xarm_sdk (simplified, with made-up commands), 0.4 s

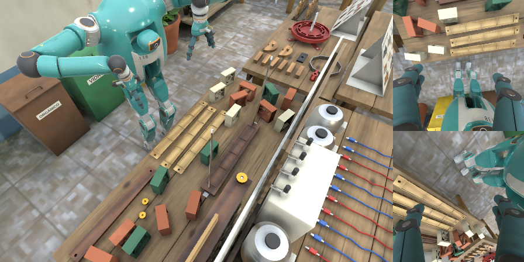R 310 -197 272, -13 29 -95, -84 47 26, 126, tips 0 -75 146, 12 74 147, -12 74 147. L 425 113 418, 0 0 -100, 0 -100 0, 126, tips 0 75 145, 12 -74 147, -12 -74 147. Base. Camera 1121 -544 1049, -45 40 -80, 68 73 -3
right.set_servo_cartesian([309.5, -197.4, 272.4, 164.4, 10.7, -122.1])
right.set_gripper_position(850)
right.move_thumb(0.0, -75.0, 145.5)
right.move_index(11.5, 73.7, 146.7)
right.move_middle(-11.5, 73.7, 146.7)
left.set_servo_cartesian([425.0, 113.1, 417.9, 180.0, -0.1, -0.1])
left.set_gripper_position(850)
left.move_thumb(0.0, 75.1, 145.4)
left.move_index(11.5, -74.0, 146.6)
left.move_middle(-11.5, -74.0, 146.6)
base.move(0.0, 0.0, 0.0)

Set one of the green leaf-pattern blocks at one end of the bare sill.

right.set_servo_cartesian([330.7, -249.4, 262.7, 175.7, 2.0, -124.5])
right.move_thumb(0.0, -74.9, 145.6)
right.move_index(11.5, 73.6, 146.8)
right.move_middle(-11.5, 73.6, 146.8)
left.set_servo_cartesian([424.6, 113.0, 417.6, 180.0, -0.1, -0.1])
